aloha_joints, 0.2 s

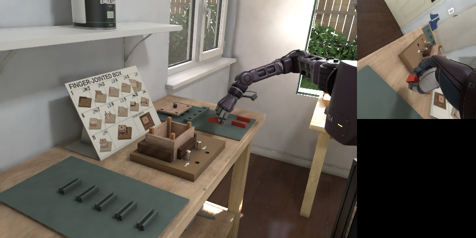R joints 83 96 -101 113 106 -36 -65, 399 -359 86, 30 -16 -94, 46 89 0, 15, tips 13 24 105, 20 51 106, 6 51 106, -8 35 51, -18 34 46. Torso joints 711. Base. Camera 614 817 549, -2 -93 -37, -100 0 5
[1.457, 1.671, -1.767, 1.976, 1.847, -0.632, -1.131, 0.18, 0.013, 0.024, 0.105, 0.020, 0.051, 0.106, 0.006, 0.051, 0.106, -0.008, 0.035, 0.051, -0.018, 0.034, 0.046, 0.711, 0.000, 0.000, 0.000]

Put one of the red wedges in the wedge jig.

[1.452, 1.511, -1.747, 1.989, 1.664, -0.607, -0.872, 0.00, 0.013, 0.030, 0.103, 0.019, 0.048, 0.105, 0.005, 0.049, 0.105, -0.008, 0.035, 0.050, -0.018, 0.034, 0.046, 0.712, 0.000, 0.000, 0.000]
